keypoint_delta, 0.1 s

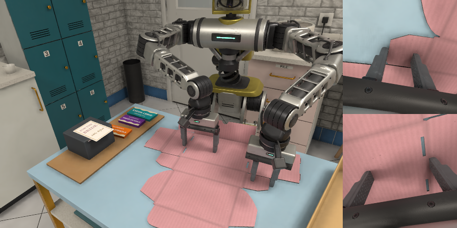R 62 519 675, 0 100 -1, -91 0 41, 95. L 219 520 511, -7 100 3, -91 -7 41, 39. Base. Camera 534, -3 50 86, 100 6 0

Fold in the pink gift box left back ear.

R500515500496500502504500498 L496499500504500500496500504 B500500500
